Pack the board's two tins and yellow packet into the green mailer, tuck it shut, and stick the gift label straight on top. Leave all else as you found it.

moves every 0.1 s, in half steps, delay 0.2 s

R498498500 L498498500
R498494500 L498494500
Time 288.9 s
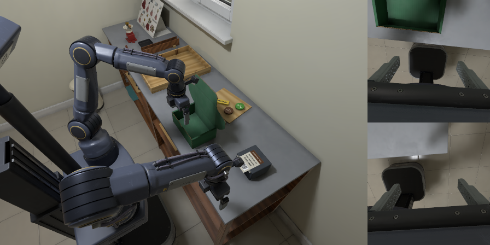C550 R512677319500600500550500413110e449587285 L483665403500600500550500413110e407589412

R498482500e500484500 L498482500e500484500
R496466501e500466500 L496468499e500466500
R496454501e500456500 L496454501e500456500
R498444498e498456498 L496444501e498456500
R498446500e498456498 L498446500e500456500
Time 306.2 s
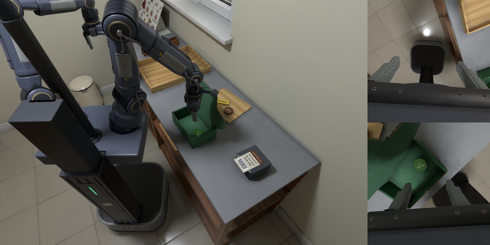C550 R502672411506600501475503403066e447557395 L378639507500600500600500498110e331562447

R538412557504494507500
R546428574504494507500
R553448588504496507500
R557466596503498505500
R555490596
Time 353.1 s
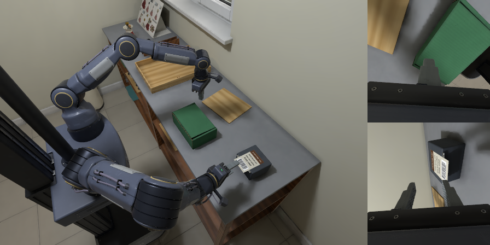C550 R539693353575534557469594486050e477604287 L509683446499600500449500414000e434601440

R497498503
hold
hold
hold
R504510507
R509526514
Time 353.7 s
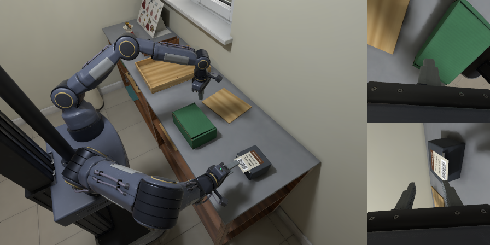C550 R539693353575534557469594486050e477604288 L509683446500600500449500414000e434601440

R517542521
R522550524
R524548525
R524538523
R521524522
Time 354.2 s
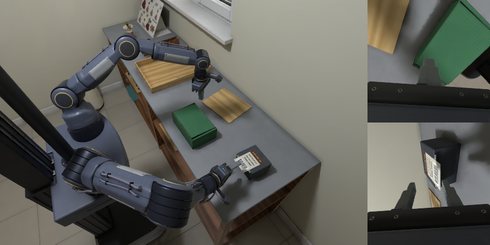C550 R544703358575534558469594486050e482612290 L509683446500600500449500414000e434601440

R519514520500498500500
R519506518
R516502515
R509500510
hold
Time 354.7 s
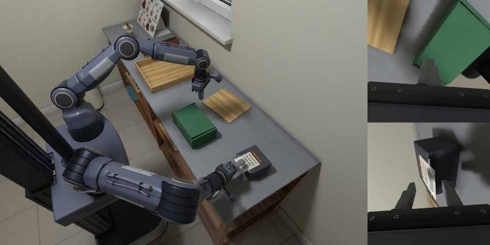C550 R550708363574533558469594486050e487620294 L509683446500600500449500414000e434601440

hold
R498496498500500498460
R498498500500500498460
R496498501500500500460
R496498501500500500460
R498496500500500500466
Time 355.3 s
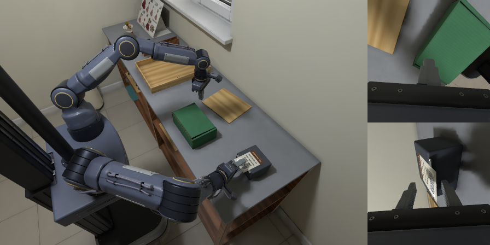C550 R551708364574533558469594485041e487621295 L509683446500600500449500414000e434601440

R498498500
hold
hold
R498496500
R494484499
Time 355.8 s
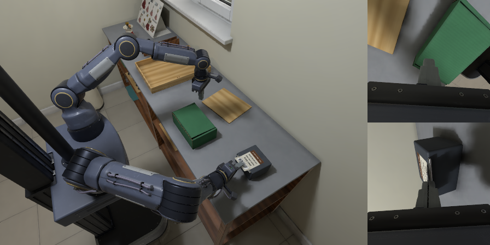C550 R551708364574533558469594485000e487621295 L509683446500600500449500414000e434601440

R491470498
R487460495
R487454495
R487448495
R485444495
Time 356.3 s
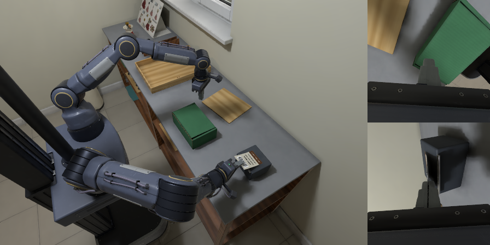C550 R549702363574533558469594485000e485616294 L509683446500600500449500414000e434601440

R481438496
R474436504
R456444531
R438456559500500500500
R430474578498502502500
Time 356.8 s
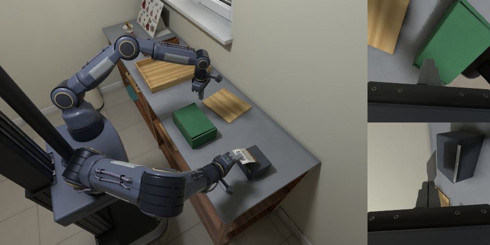C550 R545687363574533558469594485000e479603293 L509683446499600500449500414000e434601440

R429484584498504502500
R431492584498504500500
R431496584496502501500
R430498588
R430498588498500502500e516504587
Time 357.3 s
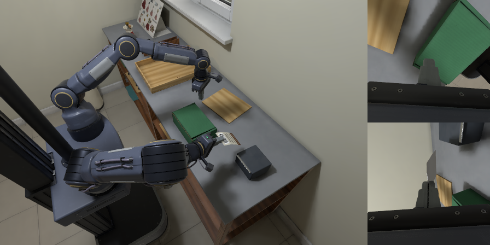C550 R527682383575535556467593485000e480595306 L509683446499600500449500414000e434601440

R432498587500498502500
R432498589500494500500
R432504589500492500500
R435510591502492500500
R437518590502492500500
